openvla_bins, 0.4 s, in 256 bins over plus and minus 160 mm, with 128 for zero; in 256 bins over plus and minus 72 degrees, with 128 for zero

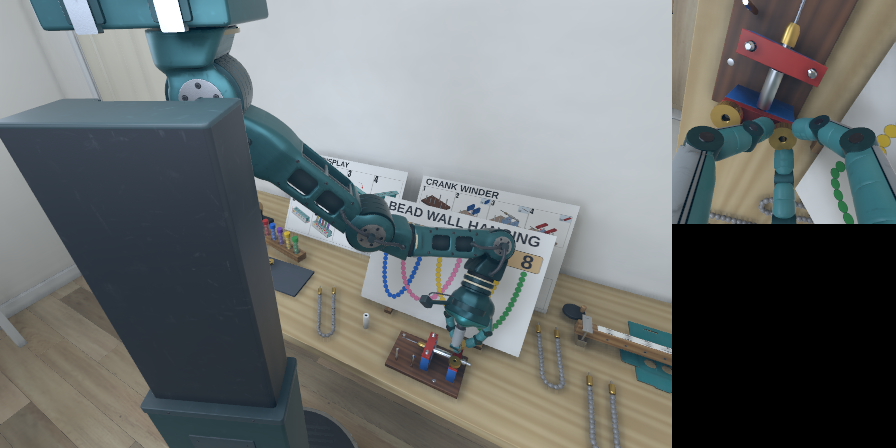R 283 266 769, 3 83 55, 60 -46 66, 20, tips 0 -19 153, 15 9 152, -16 9 153. Base. Camera 738, -3 -83 -56

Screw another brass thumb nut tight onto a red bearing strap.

128 128 128 127 107 114 39 128 118 131 137 133 132 117 134 133 128 128 128
